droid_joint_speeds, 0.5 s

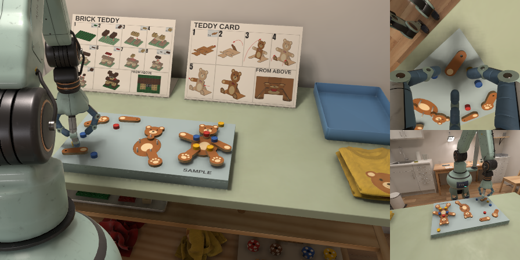R joints -12 30 120 -5 23 -1, 388 87 78, -1 -1 -100, 95 30 -1, 52, tips 0 -38 140, 28 16 133, -27 16 133. Torso joints 275. Base. Camera -500 -330 657, 86 8 -51, 10 -99 1

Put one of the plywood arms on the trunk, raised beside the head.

[-0.02, 0.10, -0.01, -0.02, -0.09, 0.05, 0.68, 0.000, 0.003, -0.003, -0.003, -0.001, 0.000, 0.002, 0.001, 0.000, 0.000, 0.000, 0.000, 0.000]
